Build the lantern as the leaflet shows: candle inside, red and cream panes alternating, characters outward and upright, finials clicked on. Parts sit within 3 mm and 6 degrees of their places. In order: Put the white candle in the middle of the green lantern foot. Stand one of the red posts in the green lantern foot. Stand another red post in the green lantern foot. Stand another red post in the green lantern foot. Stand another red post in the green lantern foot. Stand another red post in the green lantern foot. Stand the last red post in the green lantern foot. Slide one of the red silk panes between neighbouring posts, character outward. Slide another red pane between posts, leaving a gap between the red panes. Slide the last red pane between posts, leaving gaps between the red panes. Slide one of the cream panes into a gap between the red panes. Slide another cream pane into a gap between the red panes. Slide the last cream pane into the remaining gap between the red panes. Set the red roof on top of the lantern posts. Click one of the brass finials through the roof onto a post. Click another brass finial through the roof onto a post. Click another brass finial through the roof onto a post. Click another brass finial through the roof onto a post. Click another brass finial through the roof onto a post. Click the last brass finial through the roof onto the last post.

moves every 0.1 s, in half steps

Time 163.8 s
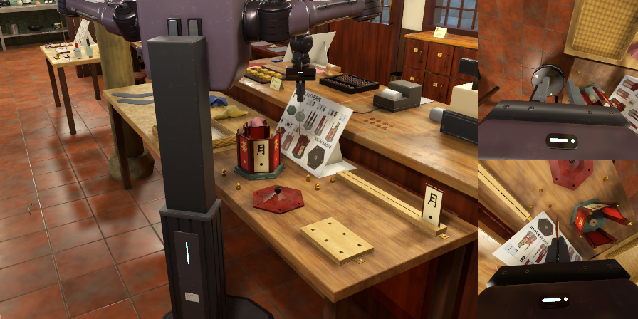C524 R554624666500600500401500511002e594532606 L412606701501600500582500557036e357526653

R458478541501464502500e465460560
R459482540501464502500e463464556
R459484540500464500500e462476554
R458486541500464500500
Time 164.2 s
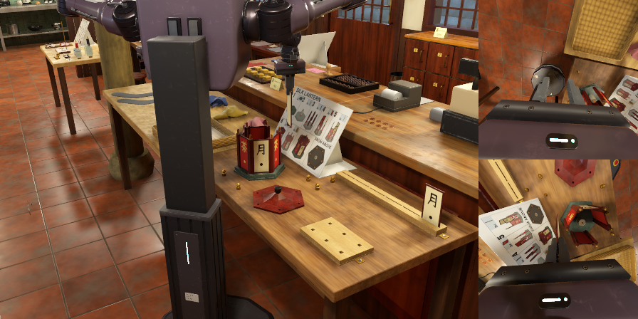C524 R545620676500600500402500483002e586525618 L412606701501600500582500557036e357526653

R458488541500464500500
R458492541503464501500
R459496538503464501500
R462500536500466500500
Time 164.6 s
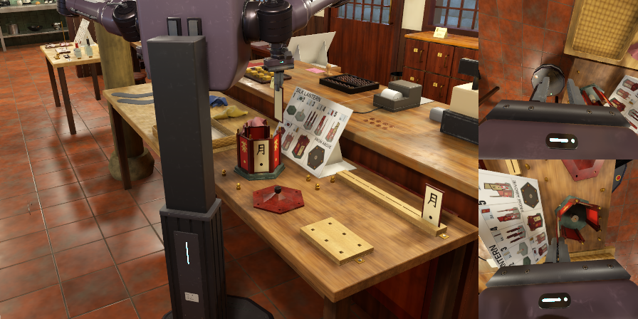C524 R535619685500600501410500456002e578523628 L412606701501600500582500557036e357526653

R465504533500470500500
R476514523501478502500
R489520510501488502500
R498514501
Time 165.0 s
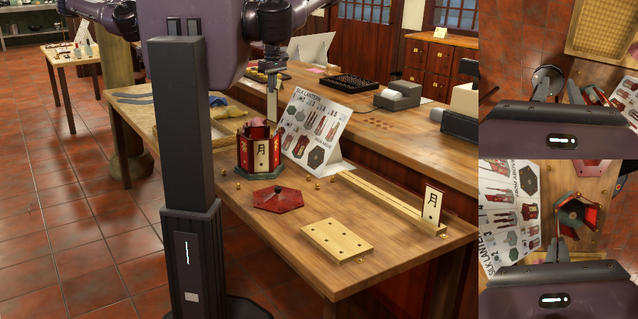C524 R530622690499600500417500444002e572524634 L411606701501600500582500557036e357526653

R503504496502500499500
hold
R501498497
hold
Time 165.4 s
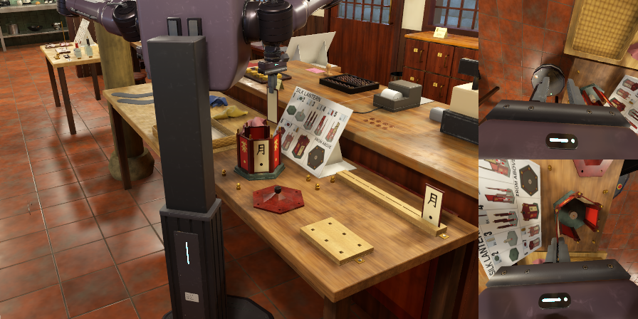C524 R530623690500600501417500444002e572525634 L412606701501600500582500557036e357526653

R503504496
R506510495
R506518495
R504524494
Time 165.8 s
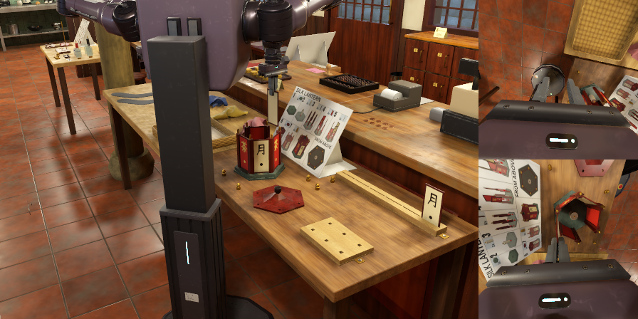C524 R531626690500600501417500444002e572526635 L412606701501600500582500557036e357526653

R502524495
R501520497
R501524497
R501534497
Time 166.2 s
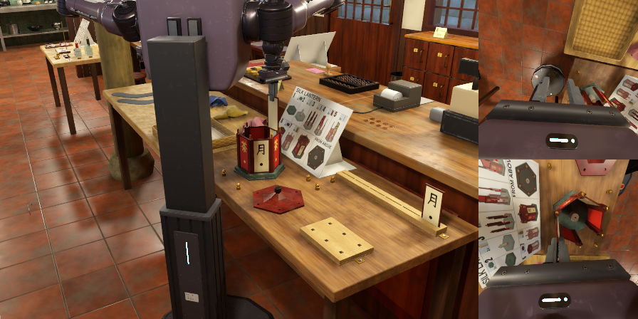C524 R531631690500600501417500444002e572529636 L412606701501600500582500557036e357526653

R501550497
R501566497e484532517
R503578496
R501584497
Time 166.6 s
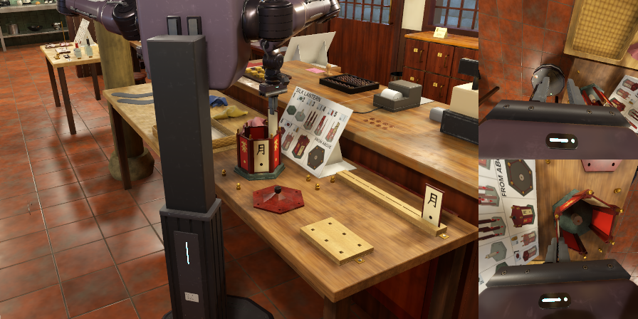C524 R531645690500600500417500444002e569536638 L412606701501600500582499557036e357525653

R500584496
R503574496
R503558496
R500542496
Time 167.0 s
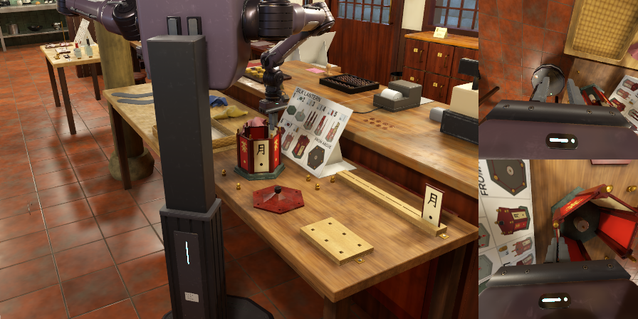C524 R531663690500600501417500444002e565547641 L412606701501600500582500557036e357525653

R500526496
R503514496
R501506497
hold
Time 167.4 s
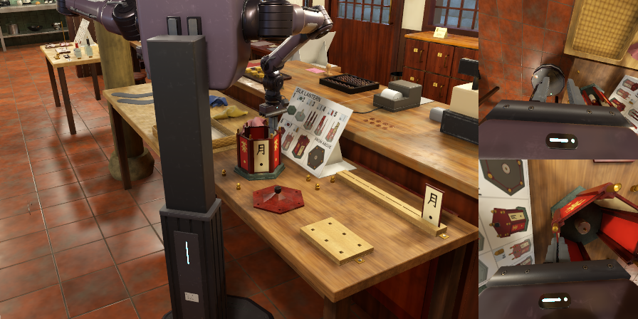C524 R531666690500600501417500444002e564549641 L412606701501600500582499557036e357525653

hold
hold
R501500497500500500524
hold
hold
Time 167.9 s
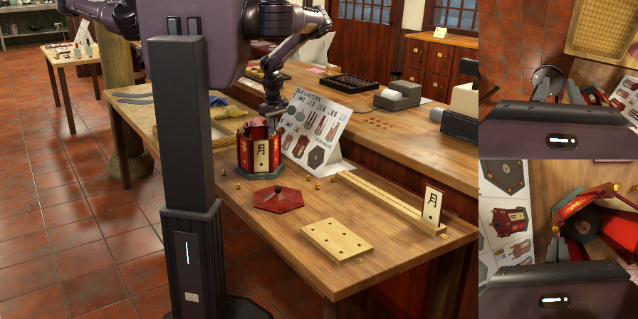C524 R531666690500600501417501444003e564549641 L412606701501600500582500557036e357525653

hold
hold
hold
R501486497
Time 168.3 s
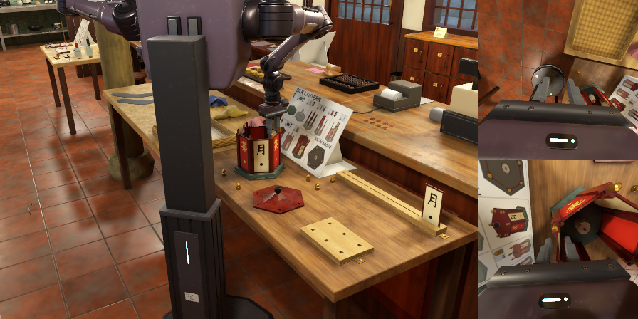C524 R531666690500600501417501444026e564549641 L412606701501600500582500557036e357525653

R501464497
R507446492
R514438484
R528446471
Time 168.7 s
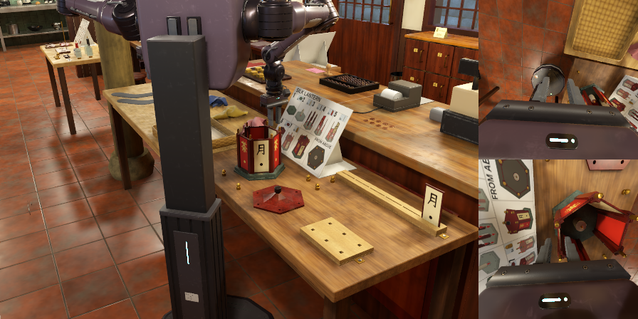C524 R533654688500600501417501444026e568543639 L411606701501600500582500557036e357525653

R543462452
R557480434498502501500
R566494425
R569504422500502500500e561506430
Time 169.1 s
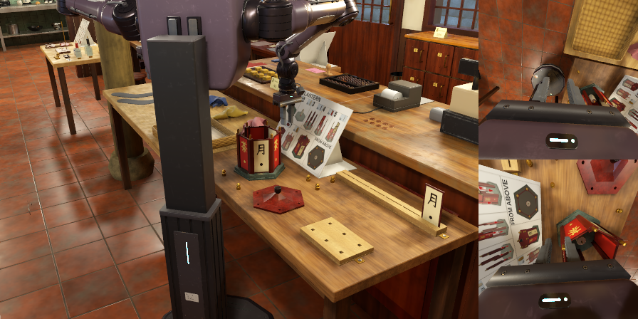C524 R546651673500600501417500445026e581538627 L412606701501600500582500557036e357525653

R569506422500502500500e561518419 Le504500505
R569506422e553520414
R569506424500502500500e546508413
R569508422e539512407
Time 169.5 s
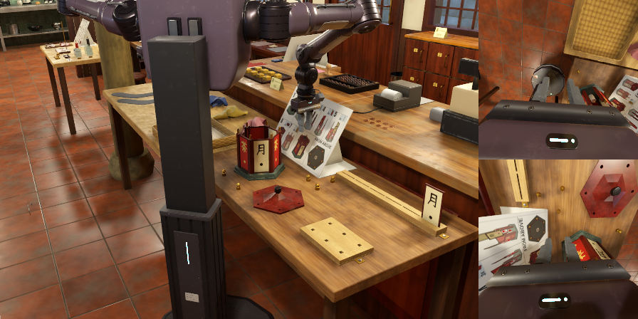C524 R559652658500600501416500446026e594541607 L412606701501600500582499557036e357525653

R568506424
R569506424498502501500
R567508423
R567508423500502500500e508508407
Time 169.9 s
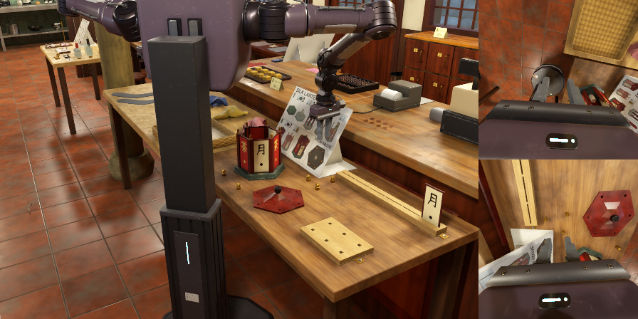C524 R576654640499600500415500447026e600542585 L412606701501600500582500557036e357526653

R568506424
R569506422499502498500
R567506423
R567506423500502500500
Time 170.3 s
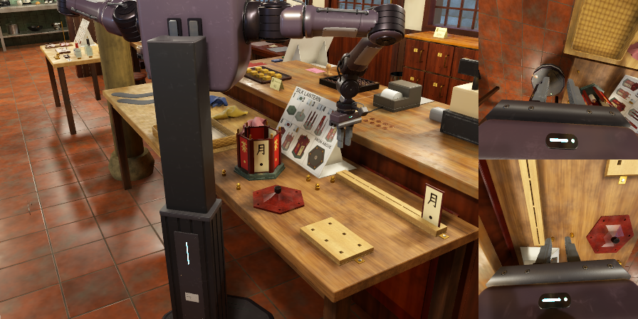C524 R592656622500600500415500448026e599542565 L412606700501600500582500557036e357526653

R568506424
R568506424500502500500
R568506424
R566506425499502498500
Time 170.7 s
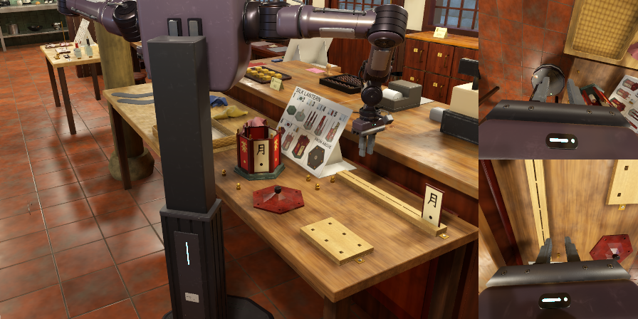C524 R608658606500600500414500449026e595541550 L412606700501600500582500557036e357526653

R565506424
R565506424500502500500
R568506424e488498479
R567506423e494494487
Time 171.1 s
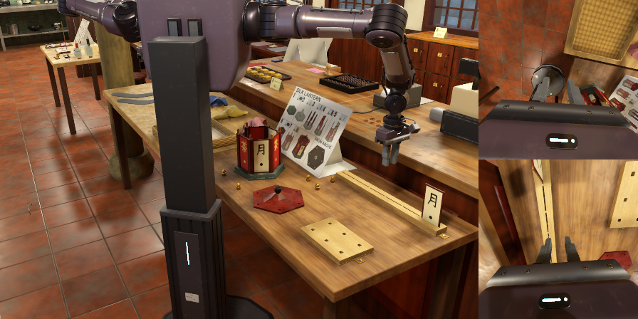C524 R623659589500600500413500450026e592540543 L412606700501600500582500557036e357526653

R565506424499502498500
R565506424
R566506425500502500500e508490516
R563504429e511492523
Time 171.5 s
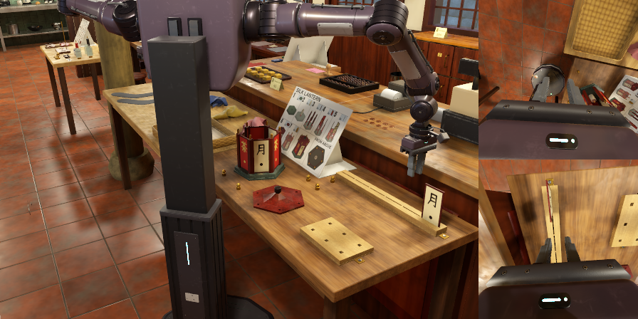C524 R638661572500600500413500451026e592538544 L412606700501600500582500557036e357525653

R557504434e513498522
R545502447e511502522
R533500459499502498500e507504519
R519500475e504504513
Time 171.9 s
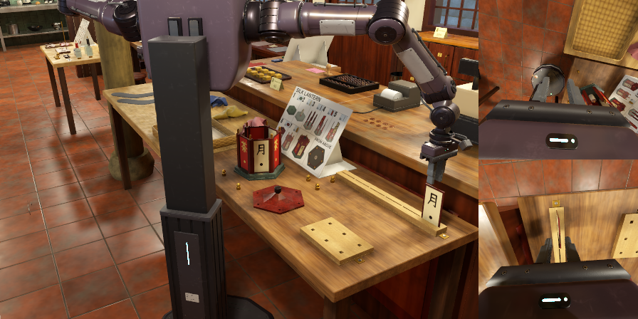C524 R648662561500600500412500452026e594538549 L412606700501600500582500557036e357525653

R505500488
R498498496
hold
hold
R501516497500502500500
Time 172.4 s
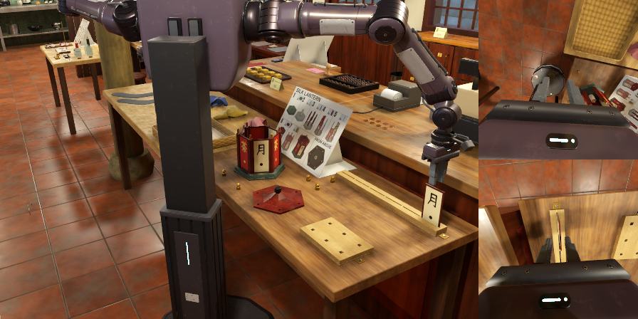C524 R648662561500600500412500452026e595538549 L412606700501600500582500557036e357525653

R503534496500504500500
R502538499
R499532498
R496518497
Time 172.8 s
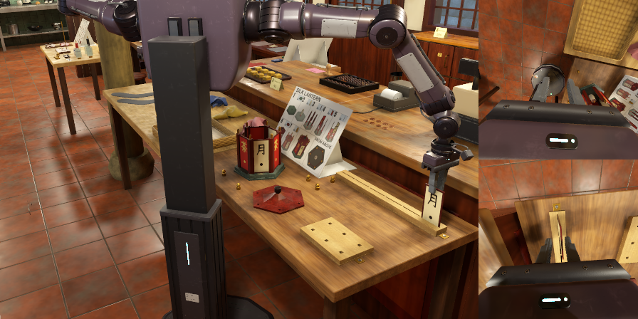C524 R649670560500600500412500453026e597542556 L412606701501600500582500557036e357525653

hold
hold
R497496499502500499474
hold
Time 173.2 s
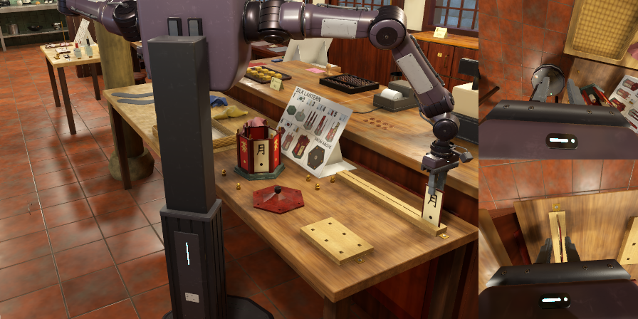C524 R649670560500600500412500453026e597543556 L412606700501600500582500557036e357525653

hold
hold
hold
hold
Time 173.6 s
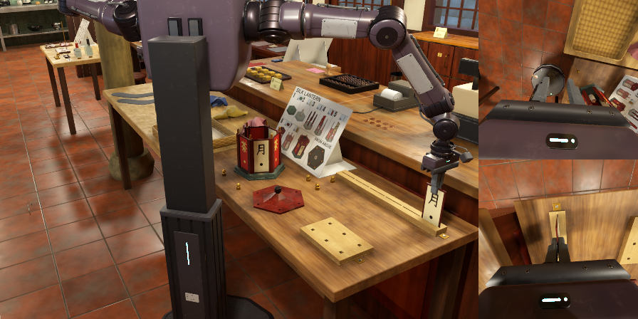C524 R649671560500600500412500453002e597543556 L412606701501600500582500557036e357525653

R496496497
R496482497
R499468498
R499464498
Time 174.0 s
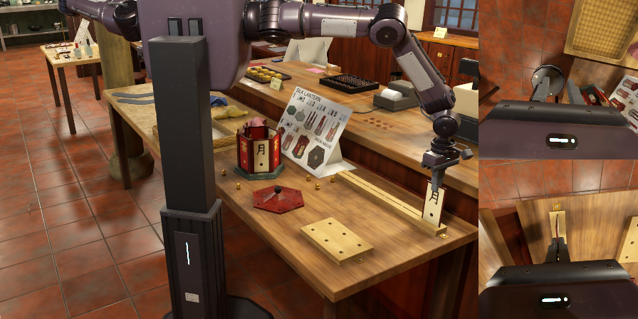C524 R649668560500600500412500453002e596541553 L412606700501600500582500557036e357525653

R497468499e497482488 Le504498503
R497482499
R497494499
R499498503500500500500
